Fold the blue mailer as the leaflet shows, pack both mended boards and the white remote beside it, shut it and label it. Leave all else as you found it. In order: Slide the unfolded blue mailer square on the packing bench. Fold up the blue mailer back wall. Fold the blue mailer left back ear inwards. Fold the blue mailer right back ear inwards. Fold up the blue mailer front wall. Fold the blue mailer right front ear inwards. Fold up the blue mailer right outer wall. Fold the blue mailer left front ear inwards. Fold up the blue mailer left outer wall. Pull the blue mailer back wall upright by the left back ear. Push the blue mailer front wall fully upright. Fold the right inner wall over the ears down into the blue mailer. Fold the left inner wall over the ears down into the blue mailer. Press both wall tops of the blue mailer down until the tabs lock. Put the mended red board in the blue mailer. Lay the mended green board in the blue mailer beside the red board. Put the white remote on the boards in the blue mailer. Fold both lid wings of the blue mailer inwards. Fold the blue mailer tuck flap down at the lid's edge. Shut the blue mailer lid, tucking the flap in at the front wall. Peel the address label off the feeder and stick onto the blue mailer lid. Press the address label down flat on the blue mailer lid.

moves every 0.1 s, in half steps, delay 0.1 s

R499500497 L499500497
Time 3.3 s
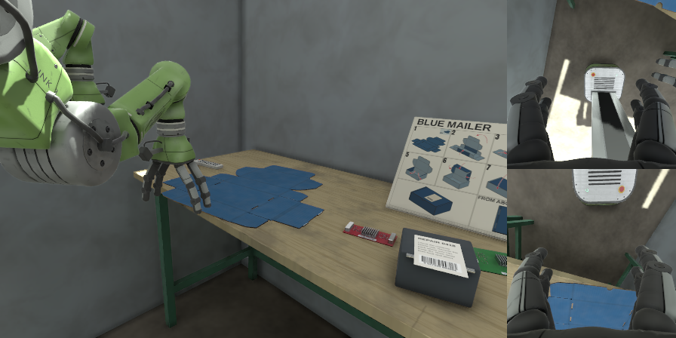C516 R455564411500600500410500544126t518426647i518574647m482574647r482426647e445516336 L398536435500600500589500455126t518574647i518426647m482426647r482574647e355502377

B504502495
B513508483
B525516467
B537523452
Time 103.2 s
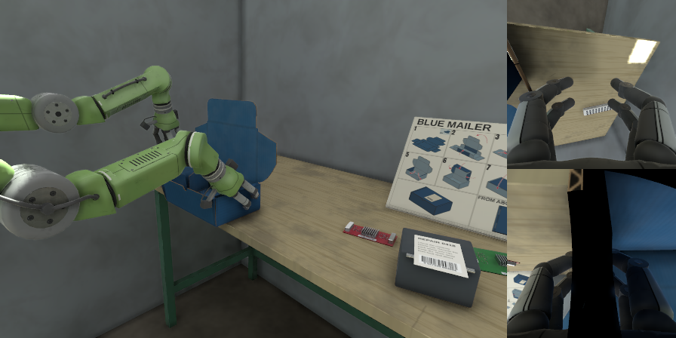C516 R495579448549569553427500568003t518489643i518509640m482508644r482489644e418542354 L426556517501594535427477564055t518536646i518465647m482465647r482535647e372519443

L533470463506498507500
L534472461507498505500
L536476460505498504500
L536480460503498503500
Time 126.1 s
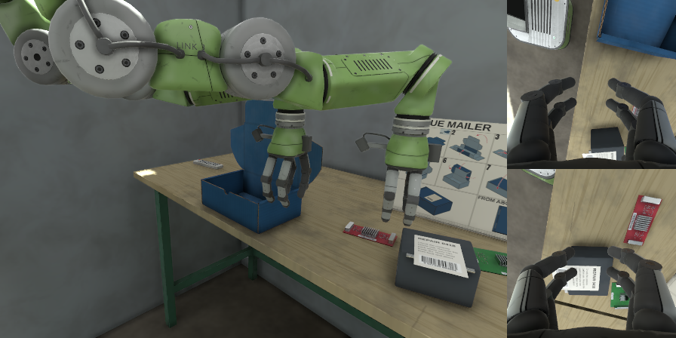C516 R573558386500600500541500591048t519468646i518532647m482532647r482468647e498492357 L522558405500600501560500580048t518532646i518468646m482468647r482532647e441496409

B557460505
B556461505
B553463504
B550465504
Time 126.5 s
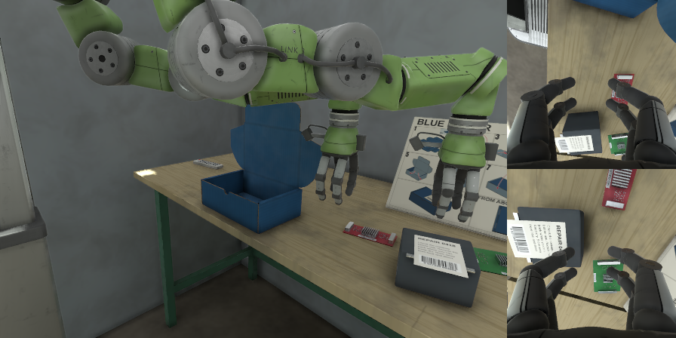C516 R602558391499600500540500592048t519468646i518532647m482532647r482468647e526492362 L550558409500600500559500581048t518532646i518468646m482468647r482532647e469496412

B546468504
B542471503
B536475502
B531479502
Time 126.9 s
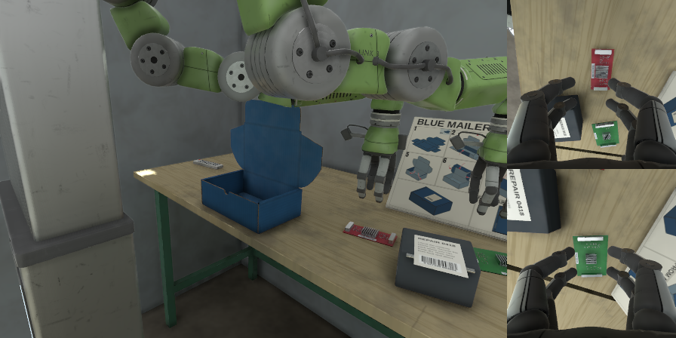C516 R625558395499600500539500592048t519468646i518532647m482532647r482468647e550492365 L573558413499600500558500582048t518532646i518468646m482468647r482532647e492496416

B524483502
B517488502
B510493501
hold
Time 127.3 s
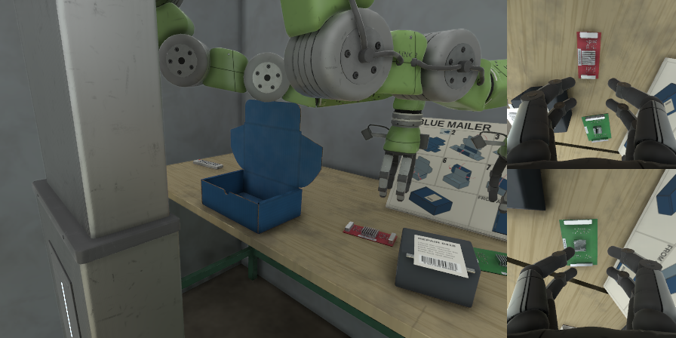C516 R636558398499600500539500592048t519468646i518532647m482532647r482468647e563492368 L584558415499600500557500582048t518532646i518468646m482468647r482532647e505496418

hold
hold
hold
hold
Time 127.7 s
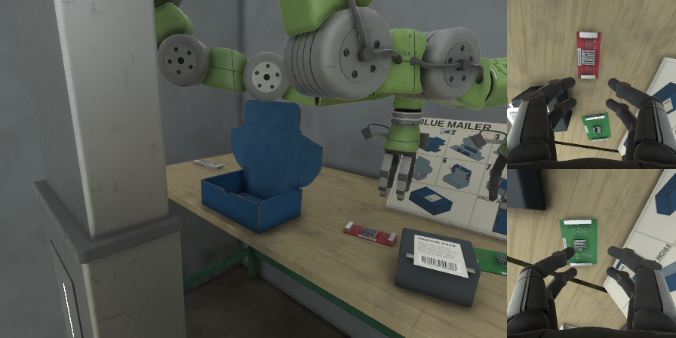C516 R635557398500600500539500592048t519468646i518532647m482532647r482468647e564492368 L583557415500600501558500582048t518532646i518468646m482468647r482532647e506496418

hold
hold
hold
hold
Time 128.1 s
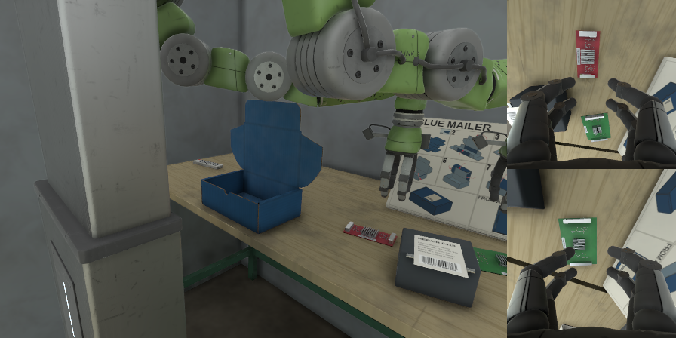C516 R636558398499600500539500592048t519468646i518532647m482532647r482468647e564492368 L584558415499600500557500582048t518532646i518468646m482468647r482532647e506496418

hold
R498512489 L489512502
R502530477 L481530506
R502546467 L473548509
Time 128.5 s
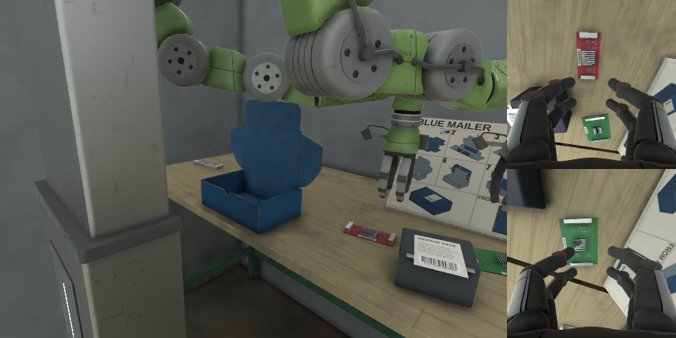C516 R636560396499600500539500592048t519468646i518532647m482532647r482468647e564492368 L582559416500600500558500582048t518532646i518468646m482468647r482532647e506497418

R502552460 L469554510
R501548464 L469550510499502497500
R500536472499500497500 L476536508
R497518484 L485520505
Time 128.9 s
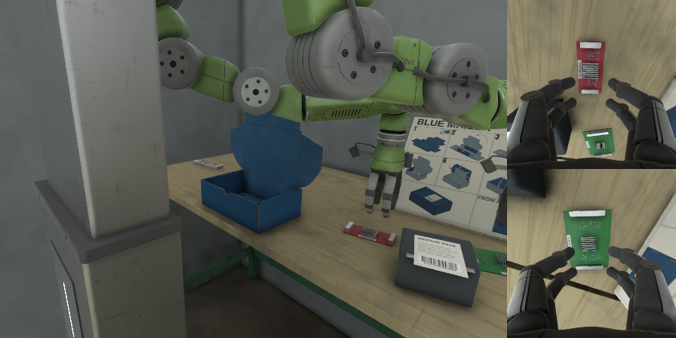C516 R637570389499600500539500592048t519468646i518532647m482532647r482468647e564497364 L577570417500600500558500581048t518532646i518468646m482468647r482532647e500503419

R498506495
hold
hold
R498518499 L497520497t500501500i500499500m500499500r500501500
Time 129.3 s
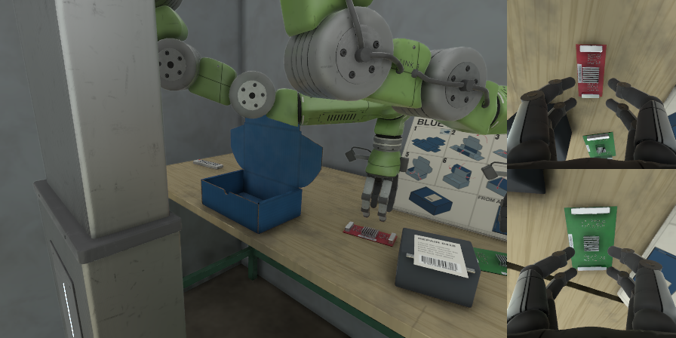C516 R637572388500600500539500592048t519468646i518532647m482532647r482468647e564499364 L576572418501600500558500581048t518532646i518468646m482468647r482532647e498505419

R499538497 L498540495499500502500
R499548497 L497548497
R500544500 L501542498
R497538501 L498538499
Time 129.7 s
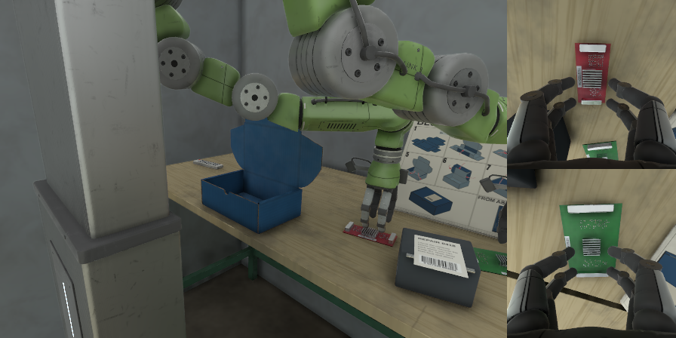C516 R637580387500600500539500592048t519468646i518532647m482532647r482468647e565500364 L576580417499600500558501581049t518532646i518467646m482468647r482533647e500506419

R497528501501500498500 L496530499
R496514500 L496516499
R496502499
hold
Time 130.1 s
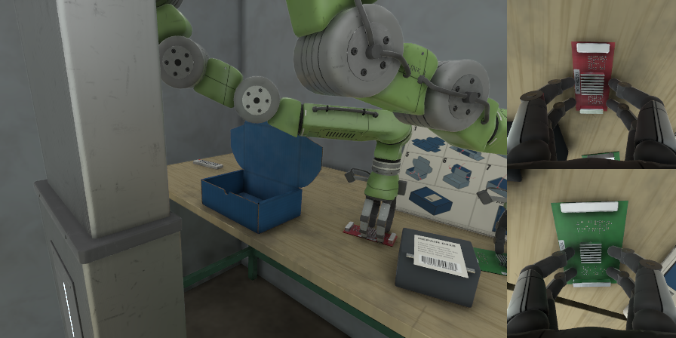C516 R638585388500600500539500592048t519468646i518532647m482532647r482468647e566502364 L576585417499600500558501581049t518532646i518467646m482467647r482533647e501508419

R498498499 L497498501
hold
hold
hold
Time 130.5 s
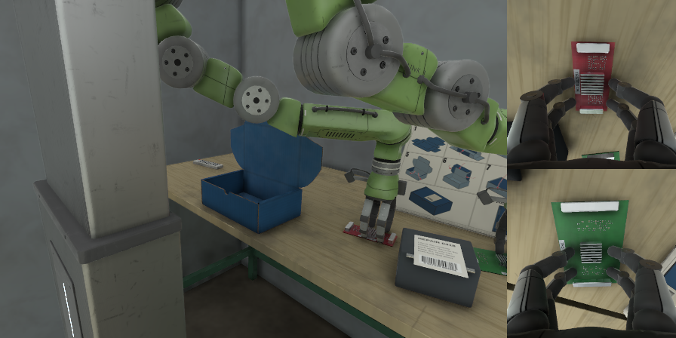C516 R638585388500600500539500592048t519468646i518532647m482532647r482468647e566502364 L576585417500600500558500581049t518532646i518467646m482467647r482533647e500508419

Rt500505500i500495500m500494500r500506500 Lt500495500i500505500m500506500r500495500
Rt500511500i500489500m500489500r500511500 Lt500490500i500511500m500511500r500489500
Rt500512500i500488500m500488500r500512500 Lt500489500i500512500m500512500r500488500
Rt500505500i500495500m500496500r500504500 Lt500495500i500505500m500504500r500495500
Rt500505499i500492498m500491498r500508498 Lt500495499i500508498m500509498r500492498
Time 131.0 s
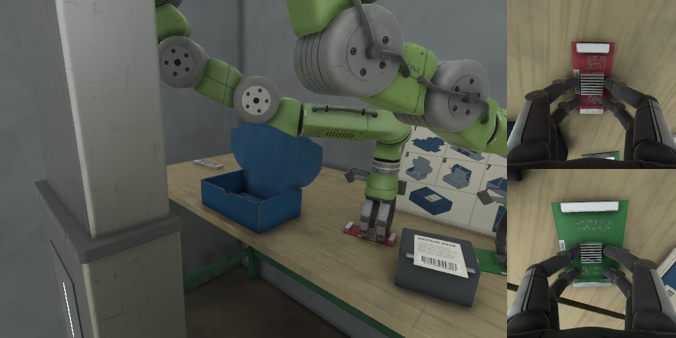C516 R638585388500600500539500592031t519477647i518524647m482524647r482476647e566502364 L576585417500600500558500581033t518524646i518475647m482476647r482525647e500508419

Rt500512495i500481493m500482493r500517493 Lt500488496i500519493m500518493r500483494
Rt500520492i500471488m500473488r500527488 Lt500481492i500529487m500527487r500474488
Rt500519492i500472488 Lt500481492i500528488m500522489r500478490
Rt500521491i500470487m500485493r500515493 Lt500478492i500530488m500514494r500485494
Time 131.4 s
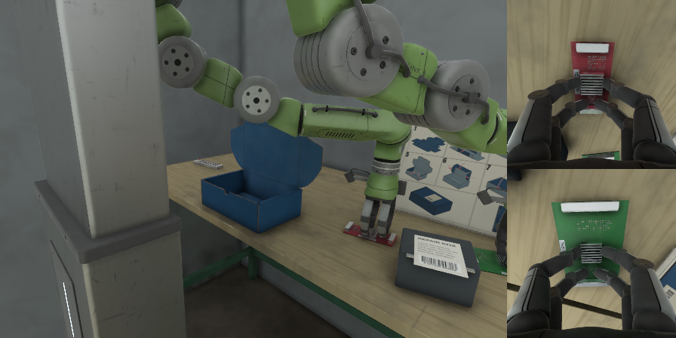C516 R638585388500600500539500592026t519479646i518521646m482507641r482492641e566502364 L576585417500600500558500581029t518522646i518478646m482493641r482509642e500508419

Rt500521492i500472488m500488495r500512495 Lr500488495
Rt500516495i500478492m500494499r500506499
Rt500511497i500485495m500500501r500500501 Lt500484494i500524491m500506498r500494497
Rt500506499i500491498m500506503r500494503 Lt500488496i500517494m500500501r500500501
Lt500493498i500510497m500494503r500506503
R496490500t500507498 L496490499t500494499i500509498m500493503r500507503
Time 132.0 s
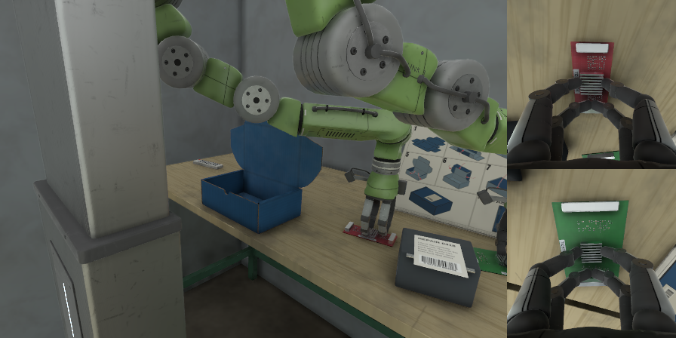C516 R638585388500600500539500592026t519479647i518521646m482507643r482492642e566502364 L577585417500600500558500581028t518522646i518478646m482494641r482507642e501507419

R496476499t500508497m500501500r500499500 L496476499
R498456499t500507498m500501500r500499500 L498456499t500493498m500497501
R497438501 L496440499500498500500r500501500
R490432503500488500500 L487440489500492500500
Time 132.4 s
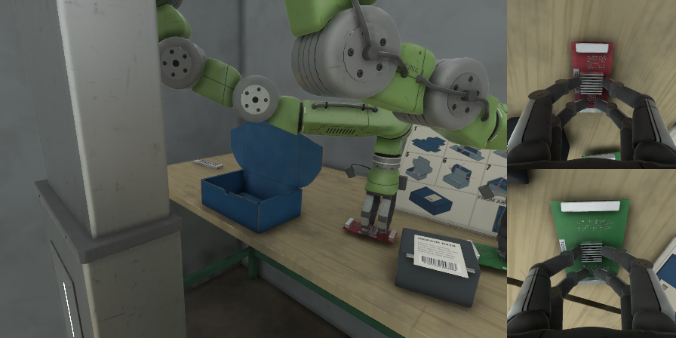C516 R638581387500600500539500592026t519479647i518522647m482511644r482489644e565501364 L577581417500600500558500581029t518522647i518477647m482488644r482513644e500507419

R479440505500468500500 L474452473500486500500
R469452508500446500500 L457468456500474500500
R460458511500428500500 L439478439499462502500
R452458514500416500500 L424480440499448502500
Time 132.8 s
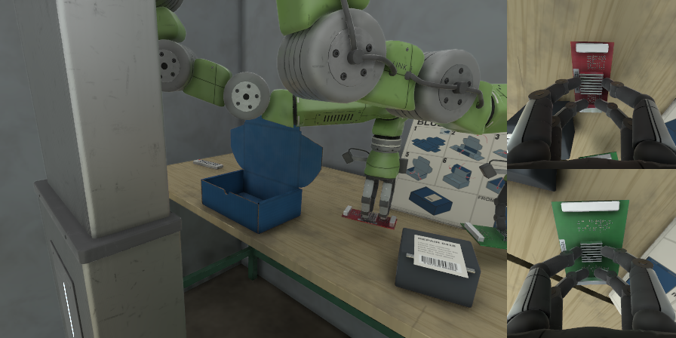C516 R634569388501600500519500598027t519479647i518522647m482511644r482488644e561499363 L572571412500600500549500587029t518522647i518477647m482488644r482513644e494506417

R450460514499412502500 L413474453499436502500
R452460514499414502500 L409466481499426502500
R454462515500414500500 L413460510499420502500
R457466514500422500500 L420454537499414502500
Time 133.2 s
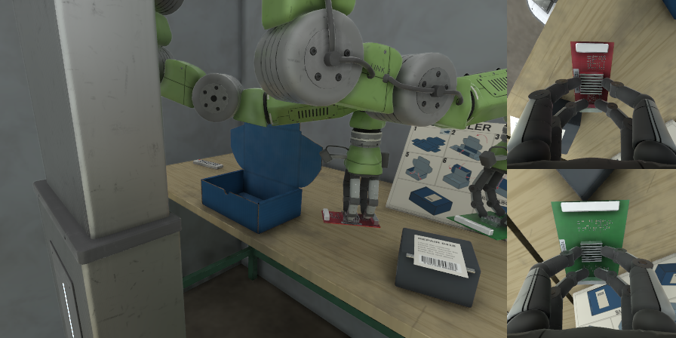C516 R625561391501600501459500591027t519479647i518522647m482511644r482488644e553501362 L555565402500600499508501600029t518522647i518477647m482488644r482513644e479506415

R464472510499434502500 L430450557499412502500e435484519
R476480506499456502500e491506501 L439450567499416502500e446490518
R489490502 L447452568501422503500e457496514
R496498500500496500500 L457460559502434501500e469500510
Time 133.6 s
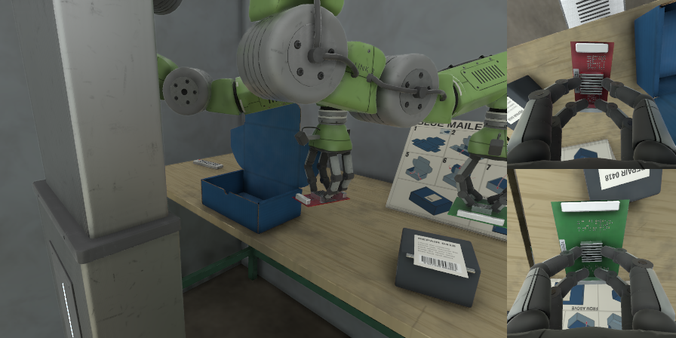C516 R618555393500600500422500562027t519479647i518522647m482511644r482488644e548501362 L540555412501600499449502586029t518522647i518477647m482488644r482513644e464504419

L468468546502450501500e478502507
R498498499 L478482530502468501500e490500505
L489490513e497498501
Le502498501
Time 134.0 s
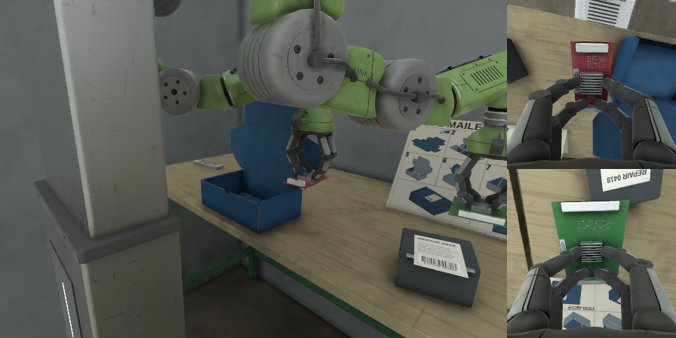C516 R618555393500600500420500561027t519479647i518522647m482511644r482488644e548502362 L534549422501600500421501562029t518522647i518477647m482488644r482513644e458504420

L498500499499500502500
hold
hold
hold
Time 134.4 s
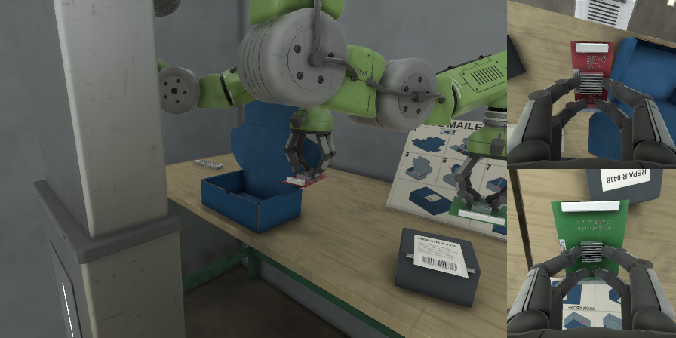C516 R618555393500600500421500561027t519479647i518522647m482511644r482488644e548502362 L534548423500600500420500560029t518522647i518477647m482488644r482513644e458504420

hold
hold
B498505498
B495514495
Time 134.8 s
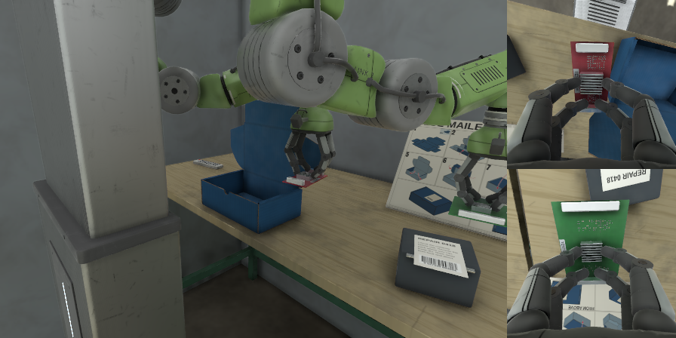C516 R618555393500600500421500561027t519479647i518522647m482511644r482488644e548502362 L534549423500600500420500561029t518522647i518477647m482488644r482513644e458504420

B490526492
B487536489
B483545486
B481553484
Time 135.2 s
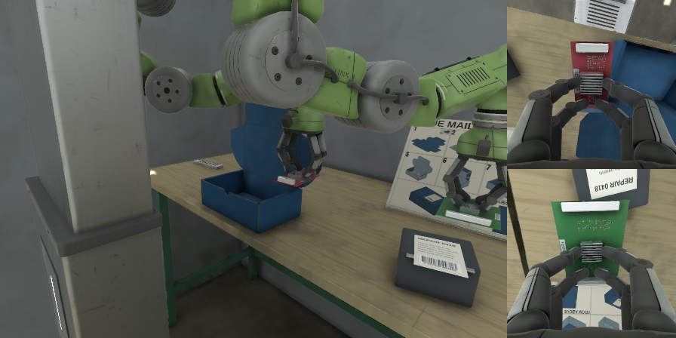C516 R610555394500600501422499562027t519479647i518522647m482511644r482488644e538502365 L527549425500600500422500562029t518522647i518477647m482488644r482513644e450504425

B479559482
B478562480
B477564479
B476565479
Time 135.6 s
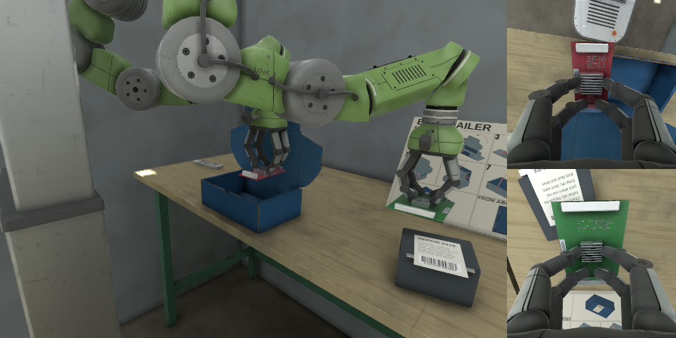C516 R588554399500600500425500566027t519479647i518522647m482511644r482488644e516502373 L506548435500600500425500566029t518522647i518477647m482488644r482513644e431504438

B477564480
B478561481
B480556483
B482549485
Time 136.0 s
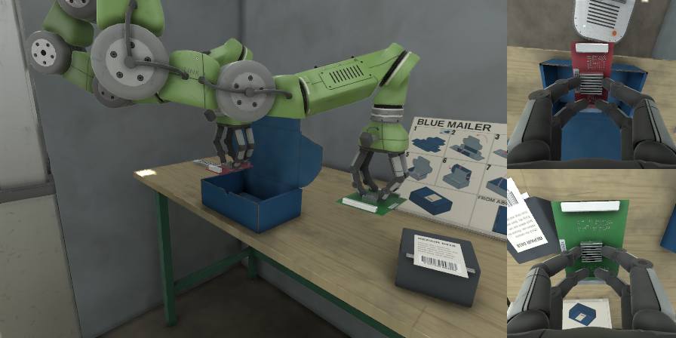C516 R564554405500600500429500571027t519479647i518522647m482511644r482488644e491502383 L485548445500600500429500570029t518522647i518477647m482488644r482513644e410504453

B485541487
B488531490
B492521493
B496510497
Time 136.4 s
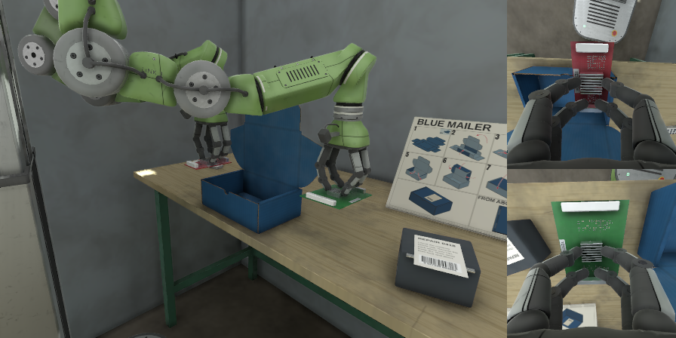C516 R549554411501600500432500573027t519479647i518522647m482511644r482488644e475502391 L470548454500600499432501573029t518522647i518477647m482488644r482513644e397504464

hold
hold
hold
hold
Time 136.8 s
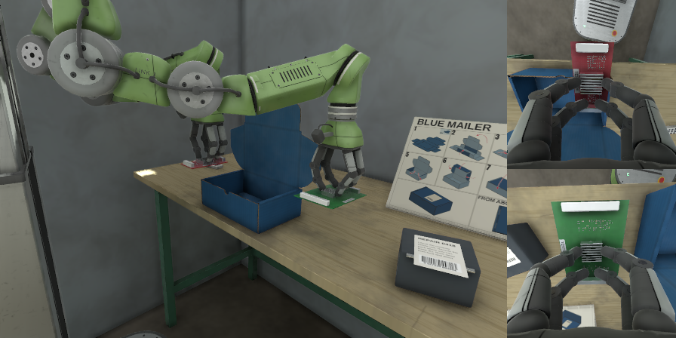C516 R547555411500600500432500574027t519479647i518522647m482511644r482488644e473502393 L469549455500600500432500574029t518522647i518477647m482488644r482513644e395504465

hold
R473496509 L493508525
R453498519 L496520550
R429502529e474502501 L497532576e497530509
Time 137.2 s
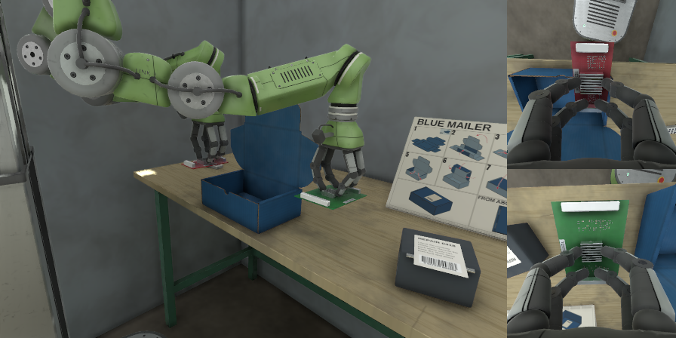C516 R546555412500600500432500574027t519479647i518522647m482511644r482488644e471503392 L469549456500600500432500574029t518522647i518477647m482488644r482513644e394504466

R413504538e433510497 L497536588e498520506
R400506552 L497536582
R395504566 L498526563
R402508579 L498514535
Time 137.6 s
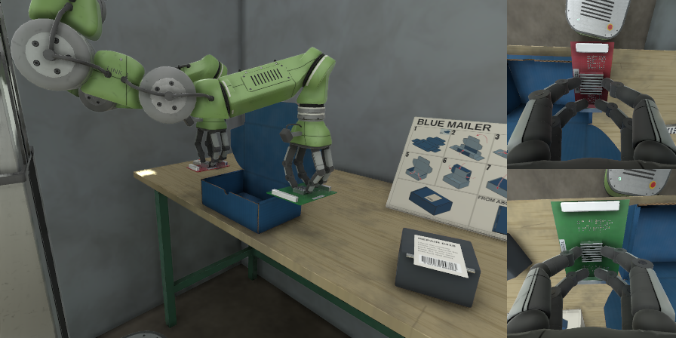C516 R529556420501600500432500574027t519479647i518522647m482511644r482488644e457505392 L469556472500600499432501573029t518522647i518477647m482488644r482513644e394508468

R415510590t500505499i500493498m500497500r500503500
R439508597t500497502i500504502m500506503r500494503
R458508595t500496502
R474506582
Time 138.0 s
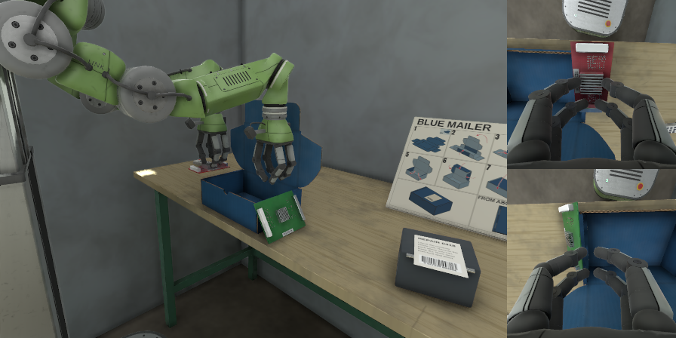C516 R512557437501600500432501574009t519486645i518512644m482511645r482489644e449504393 L469558477500600499432501574029t518522647i518477647m482488644r482513644e394509468

R484502554
R494500523r500499500
Rm500501500 L496498499
hold
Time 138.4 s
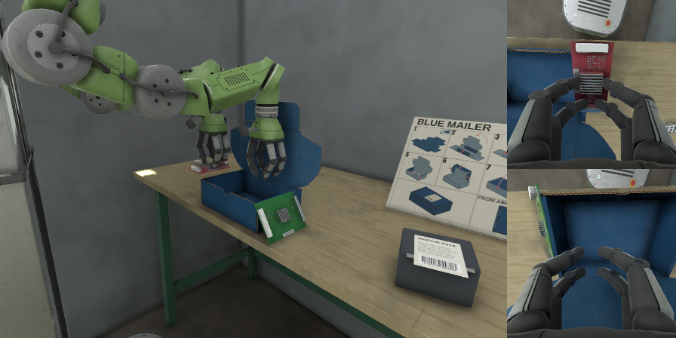C516 R508558449500600500432500574019t519482647i518517646m482517647r482483647e452504397 L469558477500600499432500574029t518522647i518477647m482488644r482513644e394509468

hold
R509498482506500507500i500501500
R522496463514500514500t500494500i500507500m500506500r500494500
R536494443524500522500t500488500i500512500m500512500r500488500
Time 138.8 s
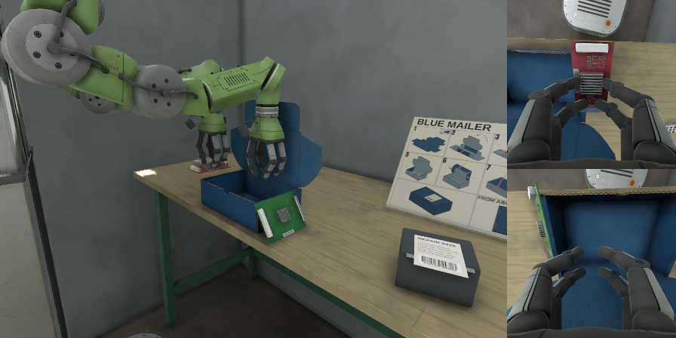C516 R509558448499600502432498574019t519482647i518517647m482518647r482482647e452504397 L469558477500600500432500574029t518522647i518477647m482488644r482513644e394509468

R546494427532500529500t500487500i500514500m500514500r500486500e536496477 L501498496
R552502417538500535500i500510500r500490500e558496477 L514498492
R555510416541500539500 L531498486
R549524426543500539500 L551500478
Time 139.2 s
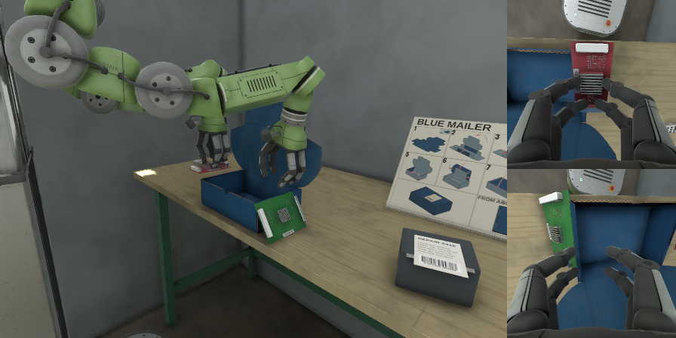C516 R517558435479595523436469570045t519469647i518530647m482530647r482470647e459503393 L470558476500600500432500574029t518522647i518477647m482488644r482513644e395509468

R540536438543500539500 L564500472
R531546450542500537500 L566500471500502500500
R527548457539500534500 L564498470
R520542465534500530500 L552498475
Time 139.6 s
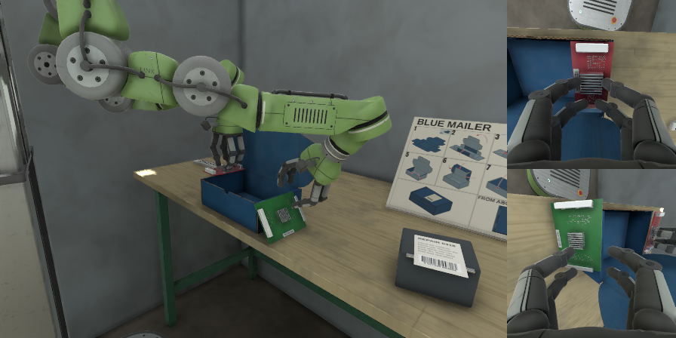C516 R526564422453573550450432554048t519468647i518532647m482532647r482468647e480501386 L483559471499600500433500574029t518522647i518477647m482488644r482513644e406508468

R515532471526500522500 L539496482
R508518484516500514500 L523498489
R500506494e517516494 Le511496500
R496500500
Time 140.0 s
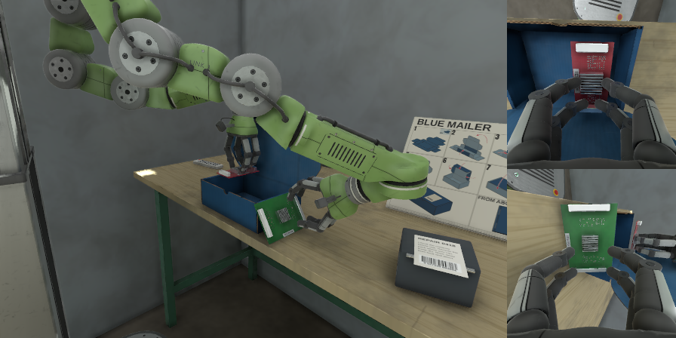C516 R530571416441552562465414538048t519468647i518532647m482532647r482468647e499500381 L492559467499600500433500574029t518522647i518477647m482488644r482513644e415506467

hold
hold
R491504507499500497500 L497516501
R485512518497502497500 L497542501
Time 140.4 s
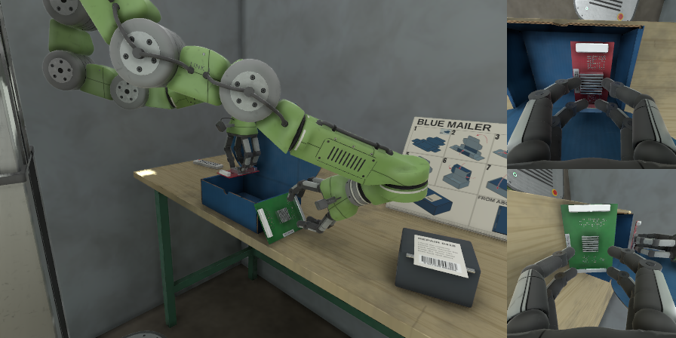C516 R529571417442552562465415538048t519468647i518532647m482532647r482468647e498502381 L492559467500600500433500574029t518522647i518477647m482488644r482513644e415506467

R478516524497502497500 L496570500
R476514525497502497500 L496586500
R479512522 L496582500
R484510515 L497566501
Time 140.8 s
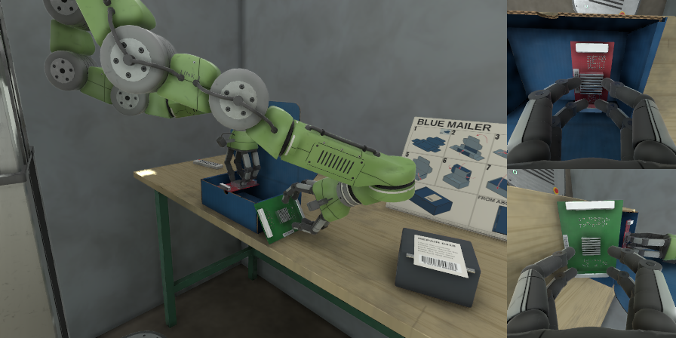C516 R526574421443555562463416540048t519468647i518532647m482532647r482468647e492506383 L492572467499600500433500574029t518522647i518477647m482488644r482513644e415511467

R490508509 L497550501
R491506507 L498536499
R492502505 L498520499
hold
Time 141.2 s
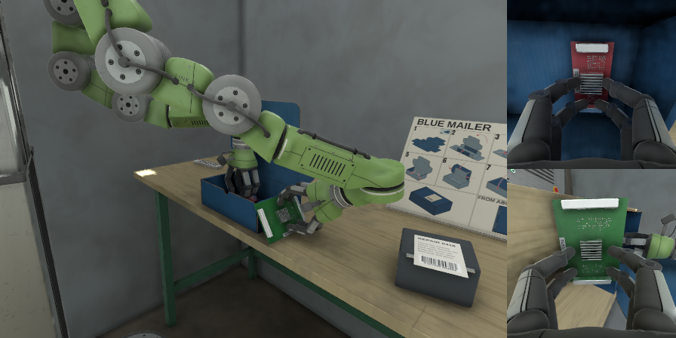C516 R524577423444555562463416540048t519468647i518532647m482532647r482468647e490508384 L492583467499600500433500574029t518522647i518477647m482488644r482513644e415515467

R495498502 L496500500
Lt500491497i500512497m500502499r500498499
Lt500490497i500513496m500503499r500497499
Li500515495m500504498r500495498
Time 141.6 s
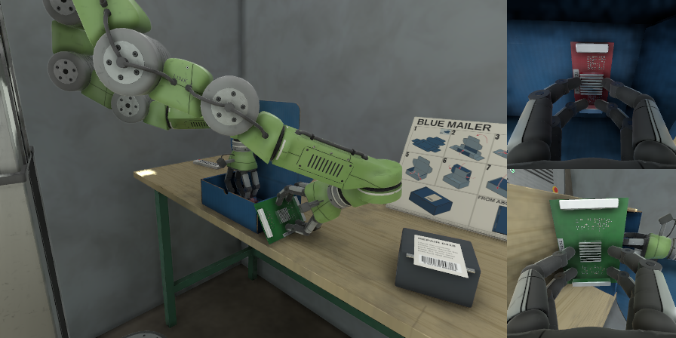C516 R523577423444555562463416540048t519468647i518532647m482532647r482468647e489508384 L492584467500600500433500574029t518522647i518477647m482488644r482513644e415515467

Rt500505500i500496500m500495500r500504500 Lt500493498i500510497m500502499r500498499
Rt500510500i500490500m500490500r500510500 Lt500498499i500502499m500499500r500501500
Rt500513500i500488500m500487500r500512500 Lt500501500i500499500m500497501r500504501
Rt500506500i500489500m500489500r500511500 L497500501t500502500i500498500m500496501r500505501
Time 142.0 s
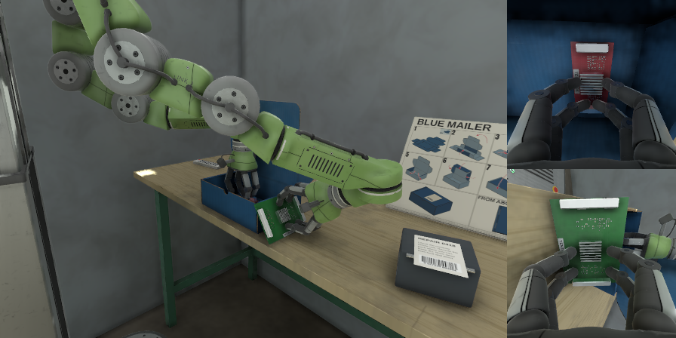C516 R524577423444555562463416540040t519473647i518529647m482529647r482471647e489508384 L492584467500600500433500574030t518522647i518477647m482491643r482510643e415515467

Rt500501500i500495500m500494500r500505500 Lt500502500i500498500m500495501r500505501
Rt500505498i500496499m500497499r500503499 Lt500503500i500498500m500495501r500504501
Rt500515495i500484494m500486494r500514495 Lt500506500i500493500m500488502r500511502
Rt500523491i500473488m500475488r500524489 Lt500507500i500493500m500485502r500514502
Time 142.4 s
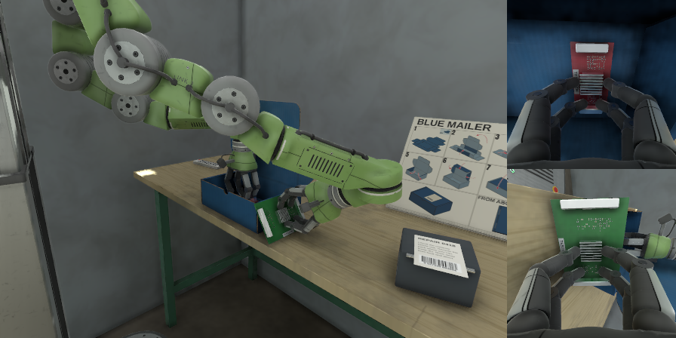C516 R524577423444555562463416540029t519477647i518522647m482519647r482481647e489508384 L492584467500600500433500574035t518525647i518474647m482486644r482515644e415515467

Rt500523490i500471486m500475487r500524488 Lt500505500i500495500m500486502r500513502
Rt500522491i500471487m500485493r500515493 Lm500491501r500509501
Rt500519493i500475490m500492497r500508497 Lm500495501
Rt500517494i500477491m500494498r500506498
